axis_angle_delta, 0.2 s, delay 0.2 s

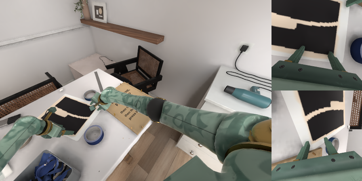R 673 -22 783, 49 43 -76, 57 49 66, 49. L 598 170 766, 25 -33 -91, -79 -61 0, 80. Base. Head -29 44. Camera 142 -39 1364, 63 -35 -69, -48 -88 0

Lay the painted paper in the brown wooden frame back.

right position: -0.1 0.1 -0.5; rotation: -0.89 -0.02 -0.47 0.7; gripper: 5.0
left position: 0.1 -0.1 -0.4; rotation: 0.84 -0.34 0.43 0.3
base: 0.0 0.0 0.0
